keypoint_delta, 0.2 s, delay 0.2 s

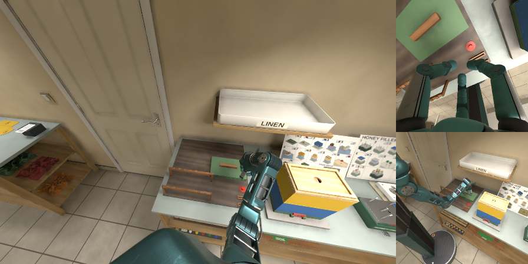R 257 656 389, 0 100 8, 31 8 -95, 23, tips 0 -20 152, 17 10 152, -18 10 153. Base. Head 55 42. Camera 1692, 0 67 74, 100 0 0

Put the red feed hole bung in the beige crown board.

R520592497497503489504498481t500500500i500500500m500500500 B500500500
